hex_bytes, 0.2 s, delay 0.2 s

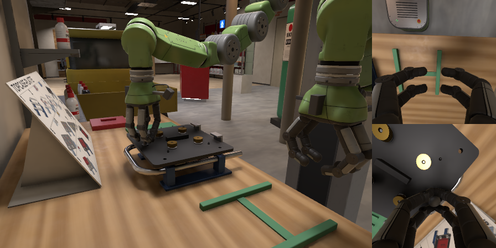R -112 209 601, 0 100 0, -43 0 -90, 0, tips 19 -4 147, 18 6 146, -18 6 147, -18 -5 146. L 239 190 376, 0 100 0, 47 0 -88, 24, tips 18 20 131, 18 -20 131, -18 -20 131, -18 20 130. Base. Camera 302, 0 28 96, 100 0 0

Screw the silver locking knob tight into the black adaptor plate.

8008017F68077FEBEFFFA800800800800800800800800800800800800800800800800800800CEB800800800800800800800800800800800800800800800
